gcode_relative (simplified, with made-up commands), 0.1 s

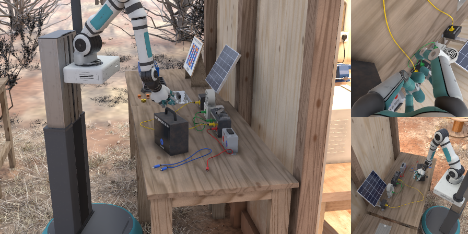R 462 47 156, 26 54 -80, 90 17 40, 46, tips 0 32 91, 33 -11 147, 20 28 147, -16 22 108, 18 6 106. Base. Camera 886 -2178 897, -16 93 -33, 99 17 -1

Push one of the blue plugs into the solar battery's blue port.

G91 G1 X-15.0 Y-23.1 Z5.5 A-4.0 B-1.4 C6.0 S44.1
